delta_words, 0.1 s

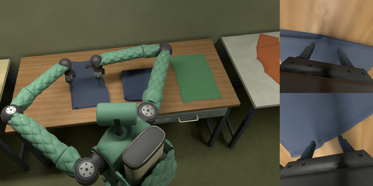R -330 1465 1239, -1 100 0, -3 0 100, 74. L -543 1465 1210, 0 100 0, -13 0 99, 74. Base. Camera 1656, -1 80 60, 100 2 0

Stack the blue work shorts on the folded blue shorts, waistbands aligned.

R left 1 down 6 tipaway 0 L right 2 down 5 tipaway 0 B500500500
